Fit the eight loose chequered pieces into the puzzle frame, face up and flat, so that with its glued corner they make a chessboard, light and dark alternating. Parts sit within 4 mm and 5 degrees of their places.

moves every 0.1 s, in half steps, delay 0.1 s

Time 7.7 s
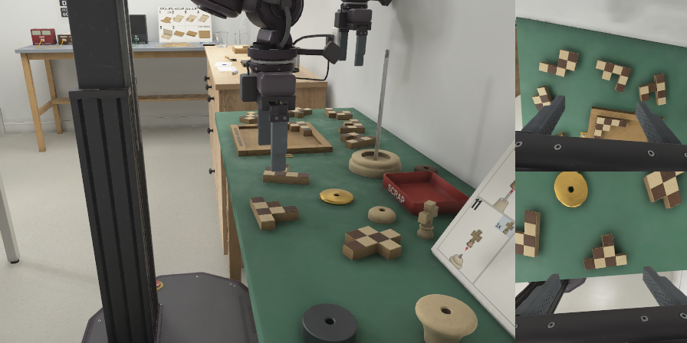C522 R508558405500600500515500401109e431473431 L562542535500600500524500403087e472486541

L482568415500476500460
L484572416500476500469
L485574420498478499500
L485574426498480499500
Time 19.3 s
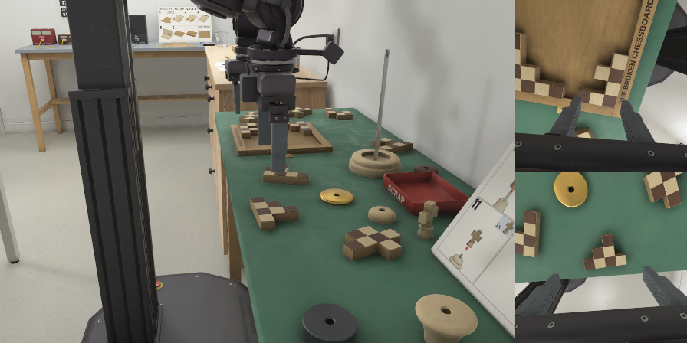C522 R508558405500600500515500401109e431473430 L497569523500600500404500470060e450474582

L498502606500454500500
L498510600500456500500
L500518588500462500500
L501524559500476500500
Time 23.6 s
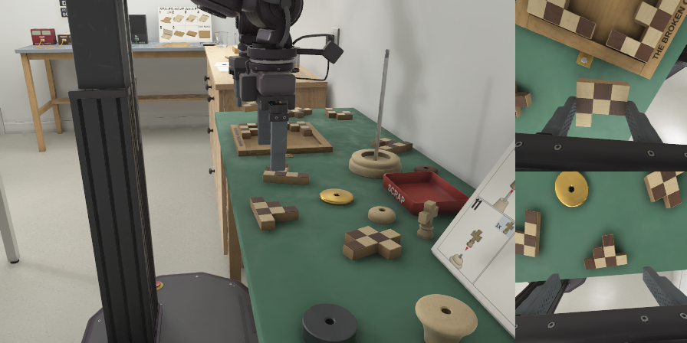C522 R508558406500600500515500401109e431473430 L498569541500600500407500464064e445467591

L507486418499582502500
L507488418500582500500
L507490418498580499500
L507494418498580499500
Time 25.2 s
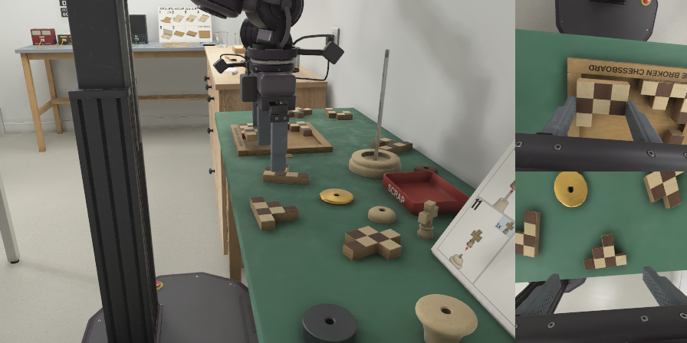C522 R508558405500600500515500401109e431473430 L504574490500600500486500599064e484479563

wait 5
L497500501
hold
hold
L497498501
hold
L497500501
L497504501
L497506501
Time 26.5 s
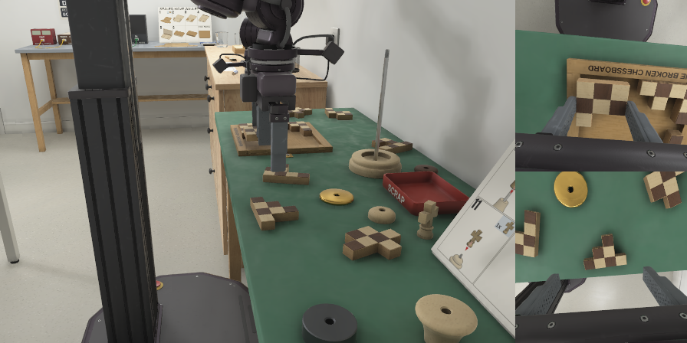C522 R508558405500600500515500401109e431473430 L503574490500600500485500599064e484479563

L497508501
L497510501
L497510501
L498510499
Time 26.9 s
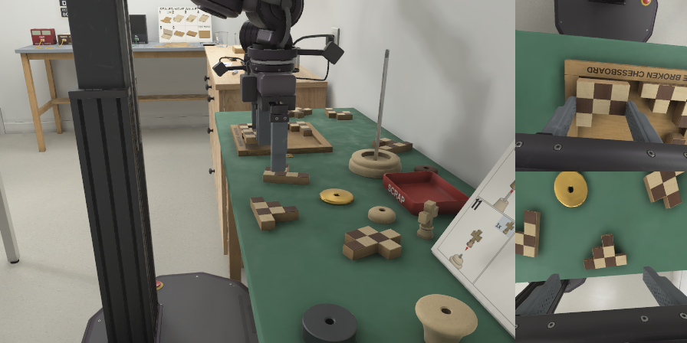C522 R508558405500600500515500401109e431473430 L503576490500600500486500599064e484479562

L500510500
L499510502
L498508499
L498506499
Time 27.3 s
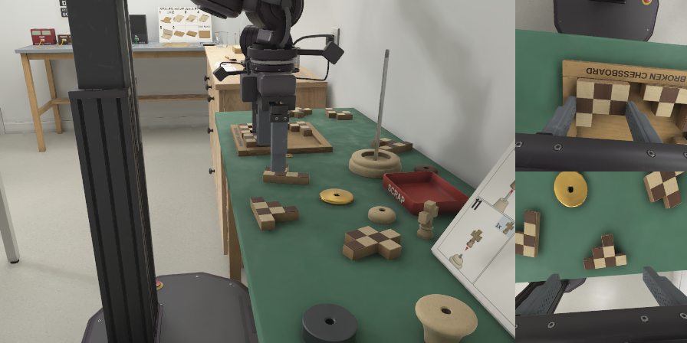C522 R508558405500600500515500401109e431473430 L503579490500600500485500599064e485479562

hold
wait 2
L497500501500500500510
L497500501500500500509
hold
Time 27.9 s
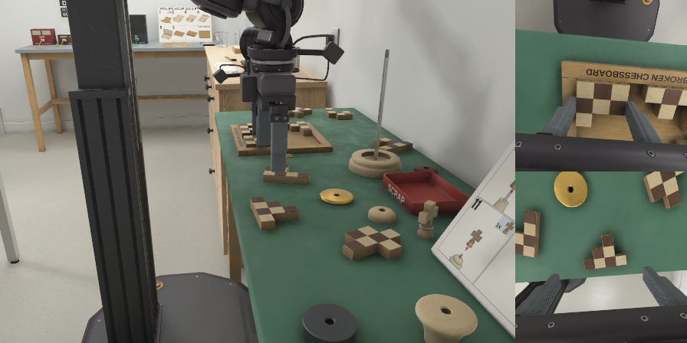C522 R508558405500600500515500401109e431473430 L503579490500600500486500599064e485479561

hold
hold
hold
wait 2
L499478502
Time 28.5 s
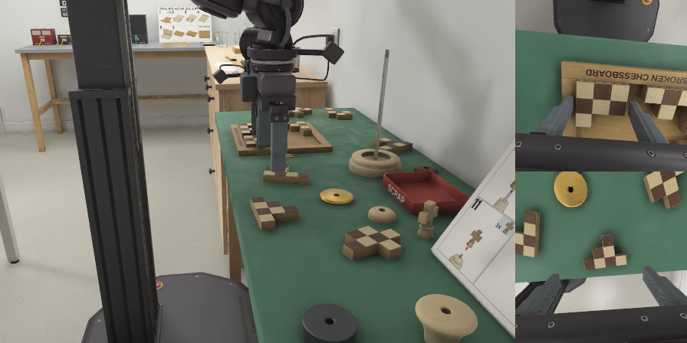C522 R508558405500600500515500401109e431473430 L503579490500600500486500599073e485479561

L501460504500498500500
L508458513500484500500
L519466525500468500484
L533476542500448500500
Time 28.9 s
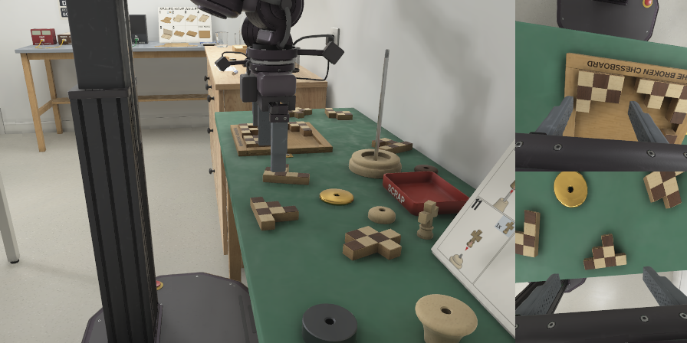C522 R508558405500600500515500401109e431473430 L506571493500600500473500596073e482479565

L547486557500432500500
L553492565500422500500
L554492567500418500500
L556492568500416500500
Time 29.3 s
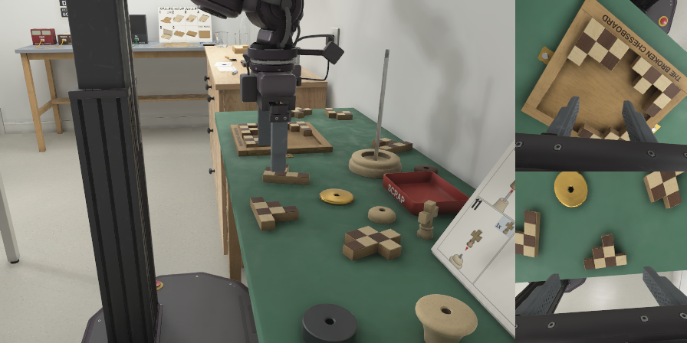C522 R508558405500600500515500401109e431473430 L517568506500600500425500566057e474479570

L557494566500416500500
L557496566502418501500
L557496566503418499500
L555496565501416498500
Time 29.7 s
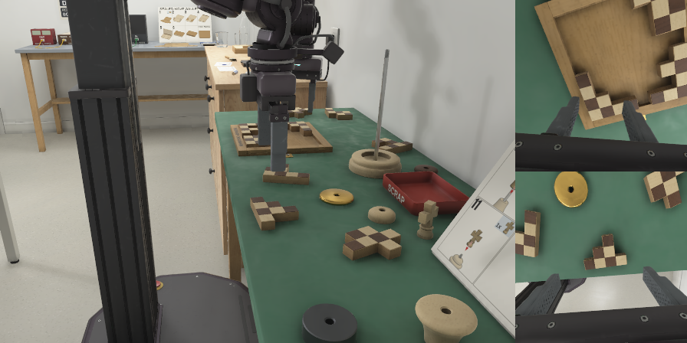C522 R508558405500600500515500401109e431473430 L530567521500600500400500507057e470481569

L554498567500416500500
L554502567500418500500
L557502566501418498500
L557504566503418499500
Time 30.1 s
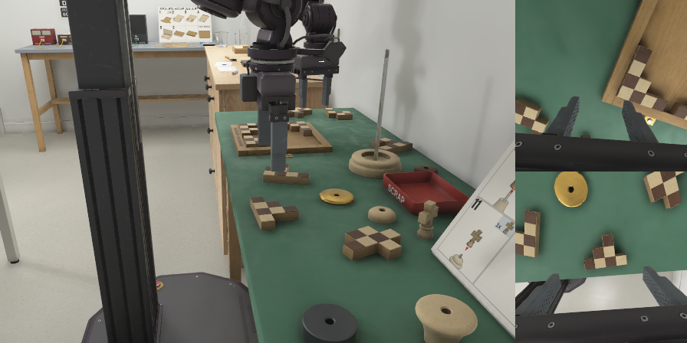C522 R508558405500600500515500401109e431473430 L543568536500600500416500446057e470482565

L557504566502418501500
L557506566500418500500
L555508565501418498500
L552508560501424498500
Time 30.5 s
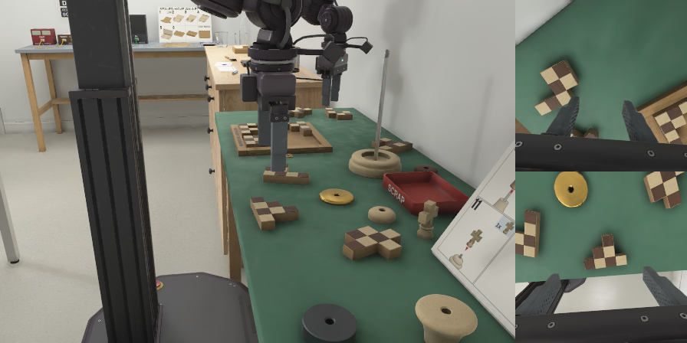C522 R508558405500600500515500401109e431473430 L554569549499600500458499409057e475482561

L546510554501434498500
L532516537503452499500
L518522522503472499500
L505514510501488498500
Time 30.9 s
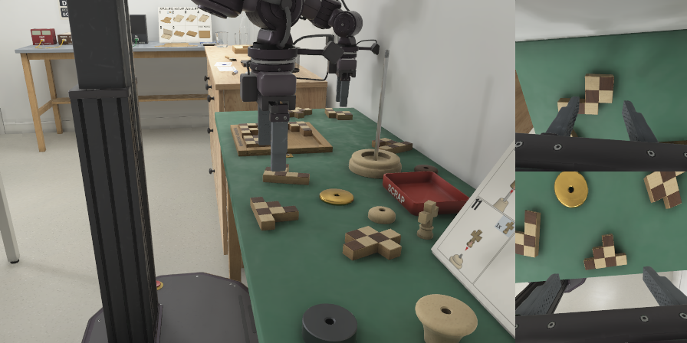C522 R508558405500600500515500401109e431473430 L563574559499600500503500400057e485480559

L499504502
hold
L498498499
hold
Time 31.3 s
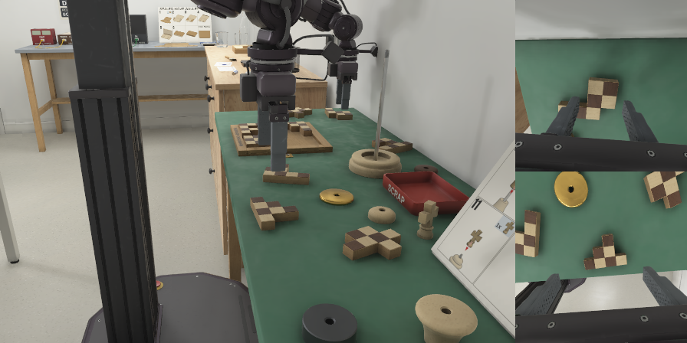C522 R508558405500600500515500401109e431473430 L564574560500600500504500400057e485480559

hold
hold
L501498498
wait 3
L496510499
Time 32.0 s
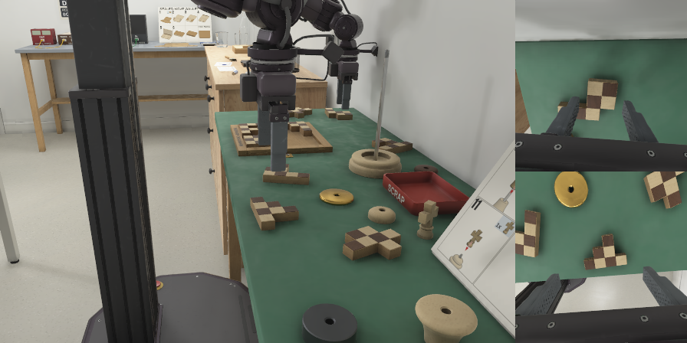C522 R508558405500600500515500401109e431473430 L564574560500600500504500400057e485480559

L496522499
L496526499
L498524499
L498514499
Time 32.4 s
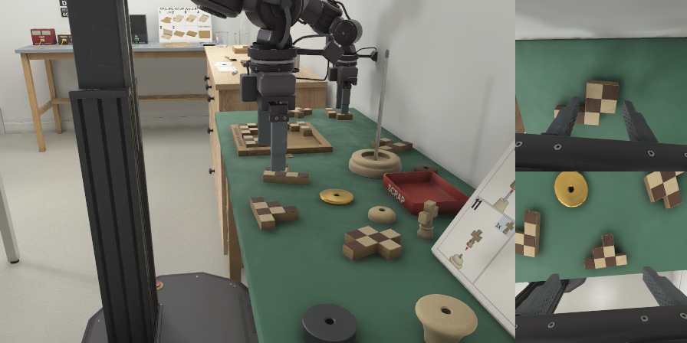C522 R508558405500600500515500401109e431473430 L564579559500600500504500400057e488479558

hold
L497498501502500501500
L496498501502500501473
L498498499
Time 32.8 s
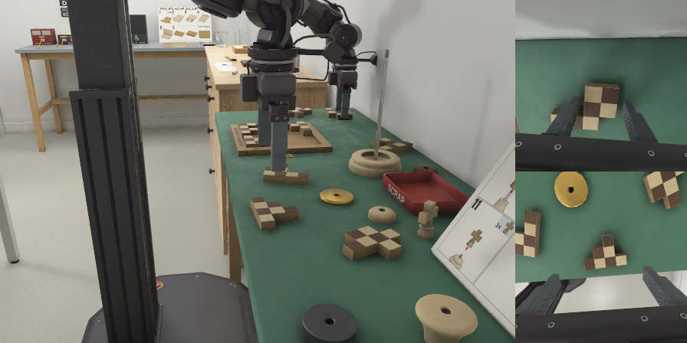C522 R508558405500600500515500401109e431473430 L564581559500600500504500400057e488479558

L498500499
hold
hold
hold
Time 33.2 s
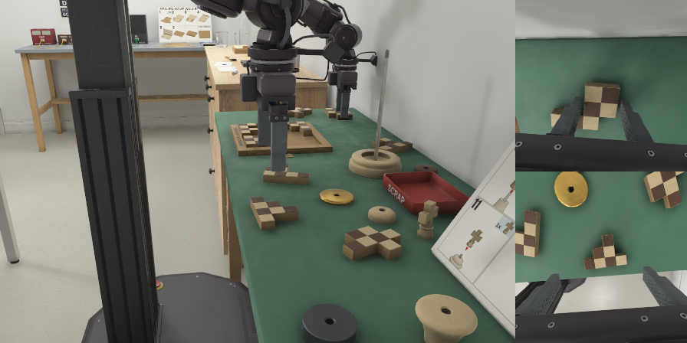C522 R508558405500600500515500401109e431473430 L564581559500600501504501400043e488479558

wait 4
L497498501
hold
hold
hold
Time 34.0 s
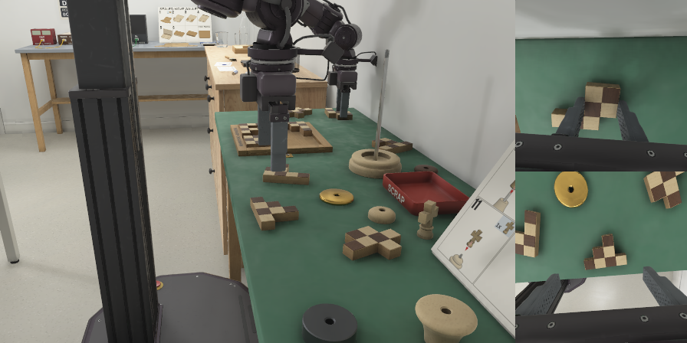C522 R508558405500600500515500401109e431473430 L564581559500600501504501400042e488479558

L496478499
L495458496498504499500
L490454491498518499500
L483460480500536500500
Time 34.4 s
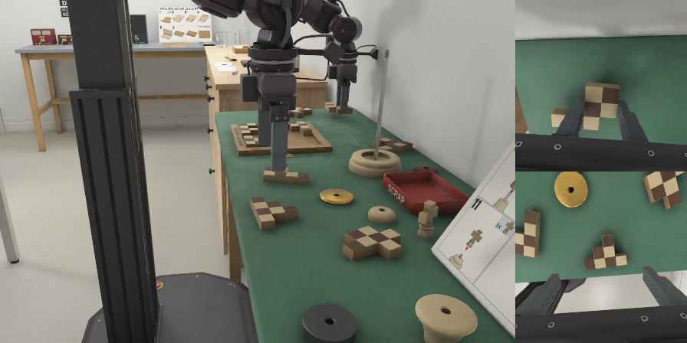C522 R508558405500600500515500401109e431473430 L563575559500600500501500400042e485480559

L475470465500558500500
L468480454500574500500
L463484451499582502500
L462486448499586502500
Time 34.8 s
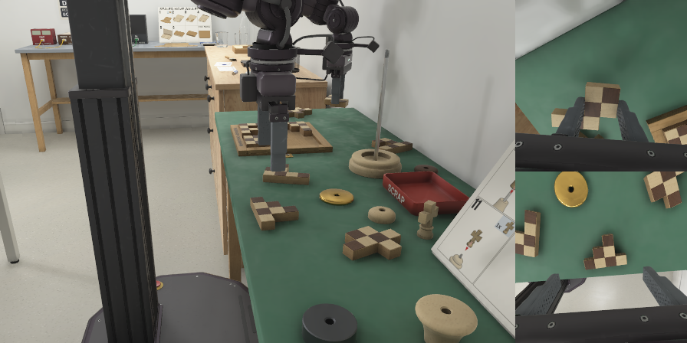C522 R508558405500600500515500401109e431473430 L556569549500600500448500415042e478482562

L464486449500586500500
L462488448500586500500
L462490448499586502500
L462492448499586502500
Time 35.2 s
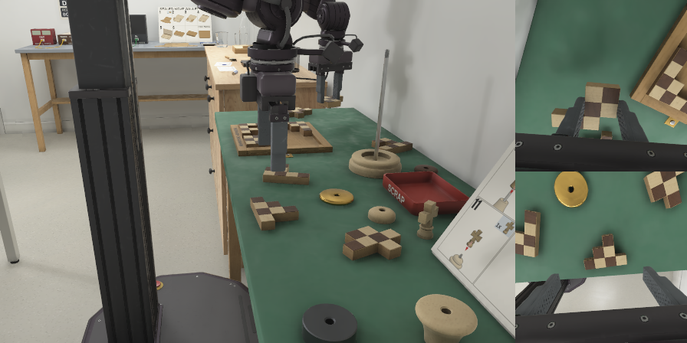C522 R508558405500600500515500401109e431473430 L548566538500600500406500466042e476480566

L464494449497586501500
L464494449498586499500
L462496448500586500500
L462498448500586500500
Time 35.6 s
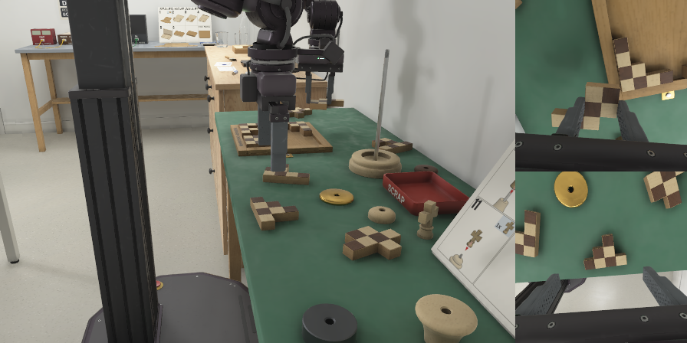C522 R508558405500600500515500401109e431473430 L541565528500600500403500524042e477479570

L464500449500586500500
L464502449500586500500
L462504448500584500500
L463504451499582502500
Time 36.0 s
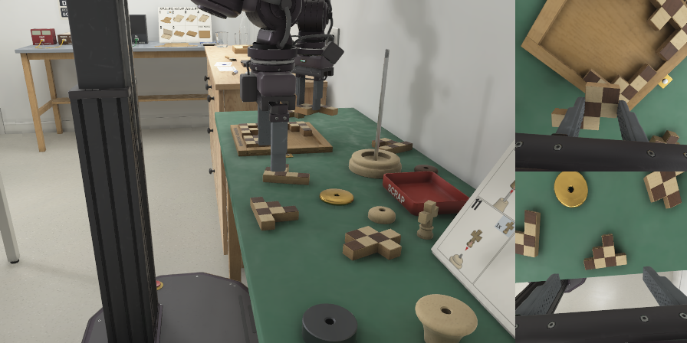C522 R508558405500600500515500401109e431473430 L532566515500600500445500583042e483476571

L469510459499570502500
L477518468500554500500
L485528481498532499500
L494534492498514499500
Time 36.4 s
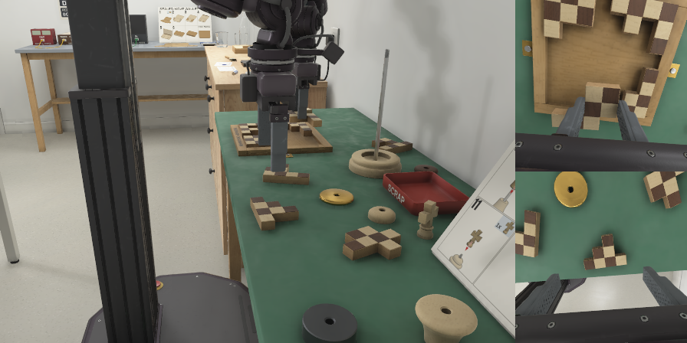C522 R508558405500600500515500401109e431473430 L527570508500600500484499599042e488475569

L496522499
L497506501
L497500501
hold
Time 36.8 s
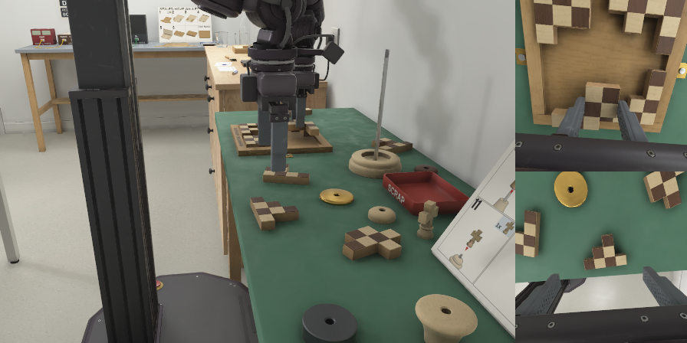C522 R508558405500600500515500401109e431473430 L527573507500600500486500599042e488476568

hold
L500500500
L501502498
L501506498
L498506499
L497506501
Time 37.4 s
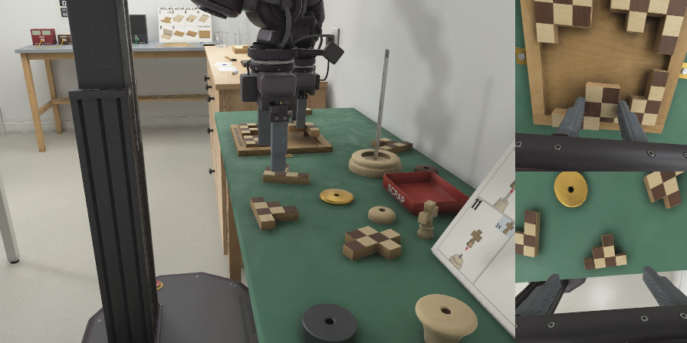C522 R508558405500600500515500401109e431473430 L527574507500600500485500599042e488476568

L497508501
L498508499
L500508500
L499508502
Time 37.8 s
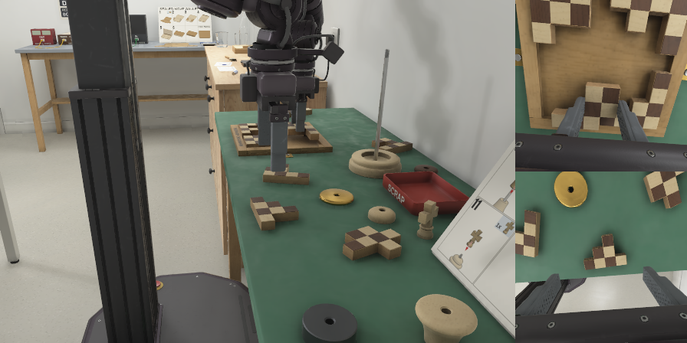C522 R508558405500600500515500401109e431473430 L527576507500600500485500599042e488476567

L497508501
L498506499
L498506499
L498506499
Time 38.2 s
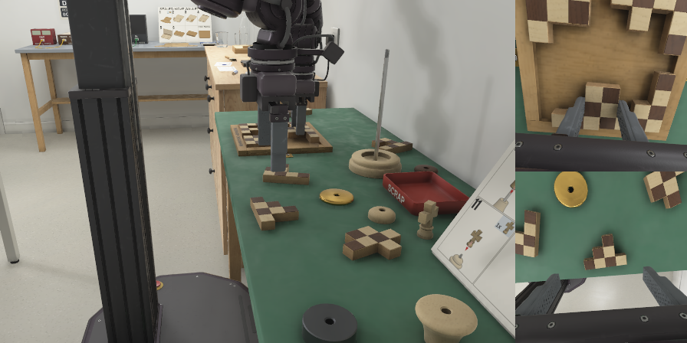C522 R508558405500600500515500401109e431473430 L527578507500600500485500599042e489476566

hold
hold
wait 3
L499500504
hold
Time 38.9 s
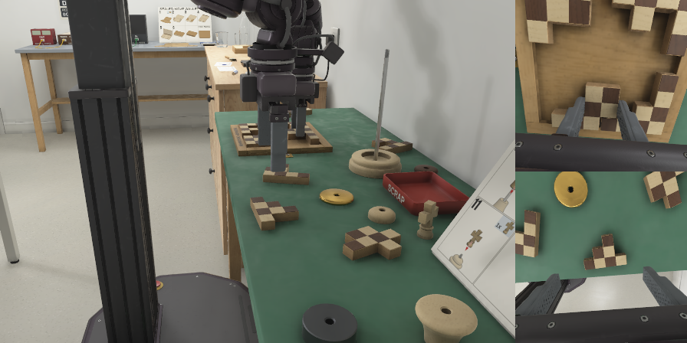C522 R508558405500600500515500401109e431473430 L527579507500600500486500599042e489476566

hold
hold
L497502501502500501510
L497502501502500501509
hold
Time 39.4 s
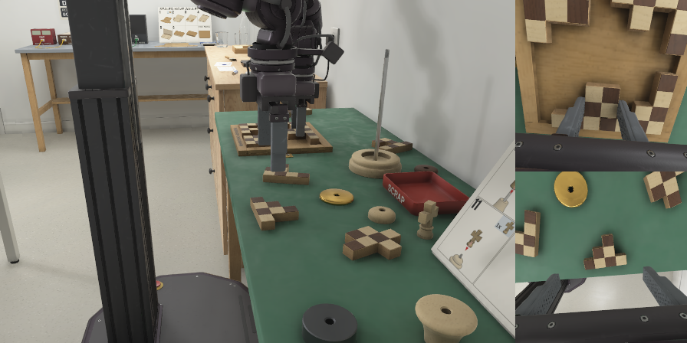C522 R508558405500600500515500401109e431473430 L527579507500600500486500599042e489476566

hold
hold
hold
hold
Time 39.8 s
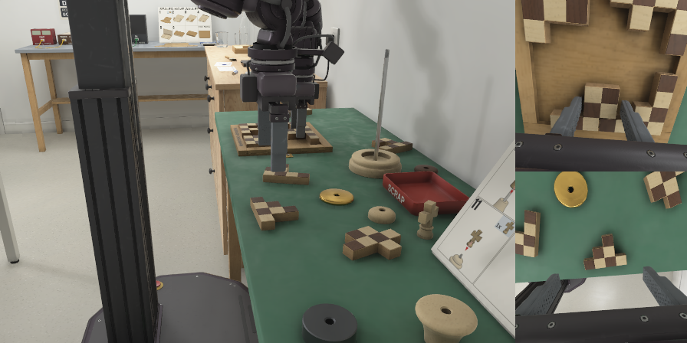C522 R508558405500600500515500401109e431473430 L527579507500600501486499599051e489476566

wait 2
L499478502
L499460504499496497500e486500517
L499458510499482497500
L498466520500466500514
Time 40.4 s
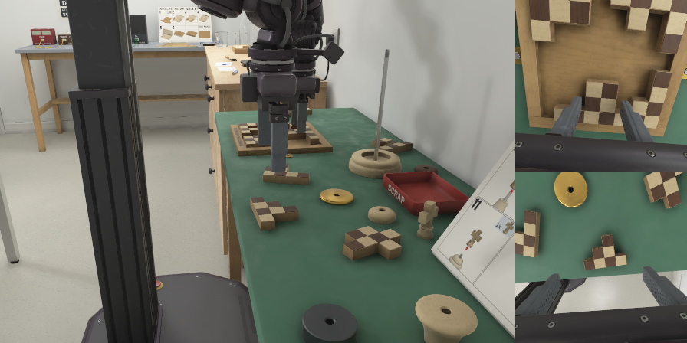C522 R508558405500600500515500401109e431473430 L527574508501600500482500598051e486476569

L500476534500446500500
L501486544500428500528
L502492549500418500500
L501492551500416500500
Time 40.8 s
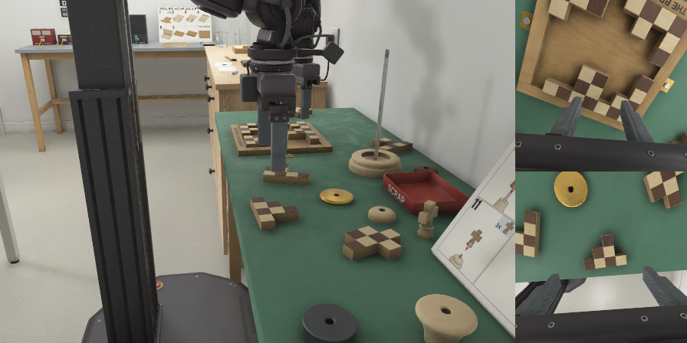C522 R508558405500600500515500401109e431473431 L528569514501600500447500585051e480477572

L501492551500416500500
L501494551500416500500
L502496549500414500500
L502496549500416500500
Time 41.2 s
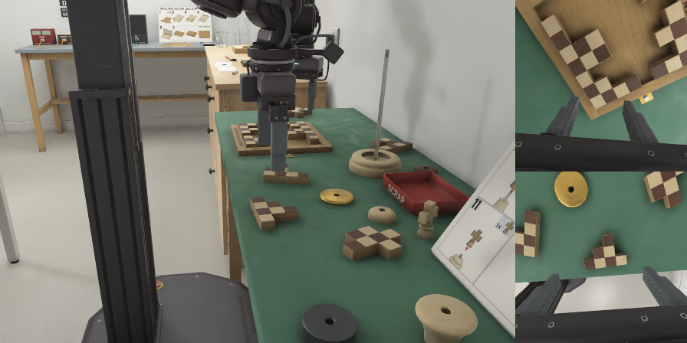C522 R508558405500600500515500401109e431473431 L528568527500600500404500527073e467479574

L502496549500416500500e454510486
L502498549502416501500
L500500548502416501500
L501500551501414498500
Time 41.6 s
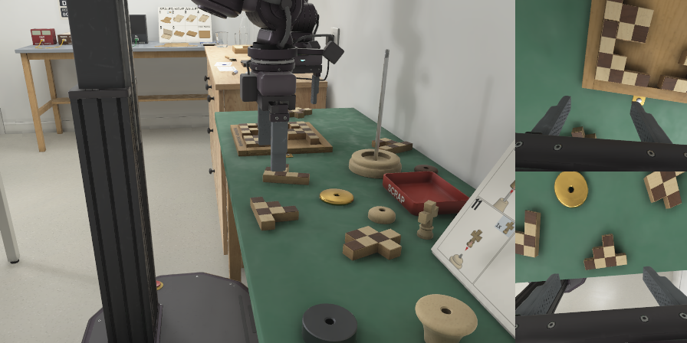C522 R508558405500600500515500401109e431473430 L529567537500600500404500471079e460480572

L501502551501416498500
L502504549500416500500
L502504549500416500500
L502504549502416501500
